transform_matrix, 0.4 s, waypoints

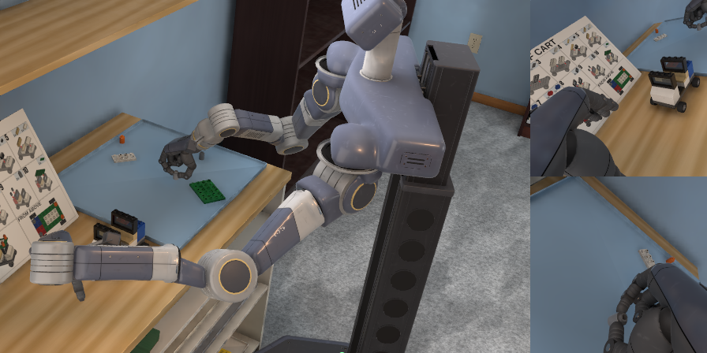R 464 -205 62, 2 -2 -100, 91 -41 3, 4, tips 18 33 106, 18 59 108, 7 45 63, -10 43 56, -22 42 51. L 583 336 170, -11 -33 -94, -50 83 -24, 96, tips 15 12 123, 21 -106 124, 4 -106 125, -13 -107 122, -28 -104 102. Base. Camera 258 1388 1098, -1 -85 -53, -99 -5 11
right matrix: 0.410 0.912 0.021 0.464 0.912 -0.410 -0.020 -0.205 -0.010 0.028 -1.000 0.062; gripper: 0.004; thumb: 0.018 0.033 0.106; index: 0.018 0.059 0.108; middle: 0.007 0.045 0.063; ring: -0.010 0.043 0.056; little: -0.022 0.042 0.051
left matrix: -0.861 -0.497 -0.110 0.583 -0.439 0.834 -0.335 0.336 0.258 -0.240 -0.936 0.170; gripper: 0.096; thumb: 0.015 0.012 0.123; index: 0.021 -0.106 0.124; middle: 0.004 -0.106 0.125; ring: -0.013 -0.107 0.122; little: -0.028 -0.104 0.102
base: 0.000 0.000 0.000

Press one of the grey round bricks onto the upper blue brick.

right matrix: 0.316 0.948 0.026 0.494 0.949 -0.316 -0.009 -0.046 0.000 0.028 -1.000 0.089; gripper: 0.000; thumb: 0.018 0.039 0.104; index: 0.019 0.052 0.105; middle: 0.007 0.044 0.063
left matrix: -0.861 -0.497 -0.110 0.583 -0.439 0.834 -0.335 0.337 0.259 -0.240 -0.936 0.170
